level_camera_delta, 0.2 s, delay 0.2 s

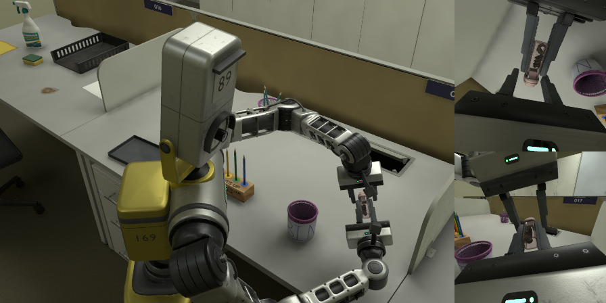R 345 870 916, 9 -18 98, 96 -26 -14, 21. L 350 866 944, 28 94 17, -96 26 14, 46. Base. Camera 1053, -2 59 80, 100 4 0

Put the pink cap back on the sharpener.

R500500500500500500491 L500500500501500501483 B500500500
